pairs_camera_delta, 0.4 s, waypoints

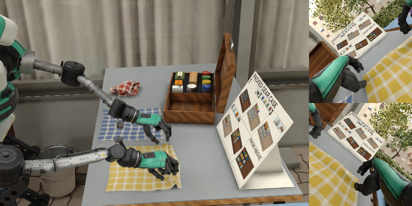R 45 250 1336, 45 74 49, 87 -50 -5, 30, tips 15 25 124, 24 70 125, 7 70 125, -10 40 65, -21 39 58. L 30 147 1538, 45 81 39, -89 36 27, 30, tips 15 -24 125, 24 -69 125, 6 -69 126, -10 -41 63, -22 -39 59. Base. Camera 1702, -3 -89 -46

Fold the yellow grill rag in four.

R: position x=-2 y=-6 z=-3 grip=+3 thumb thumb_x=+0 thumb_y=-3 thumb_z=+0 index index_x=+0 index_y=+2 index_z=+0 middle middle_x=+0 middle_y=+2 middle_z=+0 ring ring_x=+0 ring_y=+0 ring_z=+1 little little_x=+0 little_y=+0 little_z=+2 | L: position x=-1 y=-6 z=-3 grip=+3 thumb thumb_x=+0 thumb_y=+3 thumb_z=+0 index index_x=+0 index_y=-2 index_z=+0 middle middle_x=+0 middle_y=-2 middle_z=+0 ring ring_x=+0 ring_y=+1 ring_z=+3 little little_x=+0 little_y=+0 little_z=+0 | base forward=+0 left=+0 turn_left=+0.0
